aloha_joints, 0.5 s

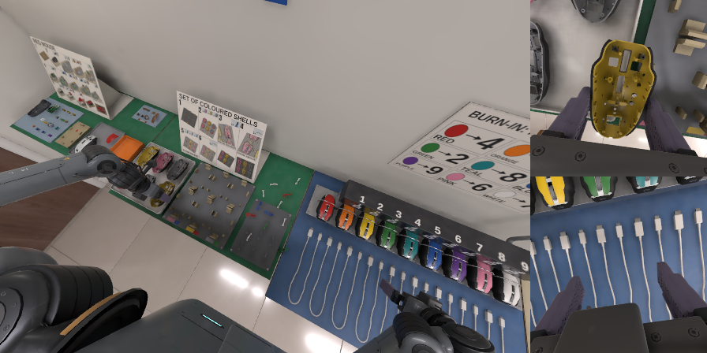R joints -16 -8 28 138 38 -106 -65, 296 -403 147, 34 0 -94, 0 -100 0, 94. L joints 85 101 -119 114 -58 -13 -80, 236 526 78, 0 0 -100, 1 -100 0, 65. Torso joints 505. Base. Head 25 66. Camera 214 25 795, 37 17 -91, 42 -91 0
[1.479, 1.760, -2.073, 1.997, -1.013, -0.220, -1.394, 0.70, -0.279, -0.148, 0.484, 2.416, 0.667, -1.852, -1.128, 1.00, 0.505, 0.000, 0.000, 0.000, 0.436, 1.150]

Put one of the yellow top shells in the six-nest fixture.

[1.399, 1.557, -2.069, 2.244, -1.010, -0.402, -1.011, 0.66, -0.279, -0.147, 0.484, 2.416, 0.666, -1.853, -1.128, 1.00, 0.505, 0.000, 0.000, 0.000, 0.434, 1.151]
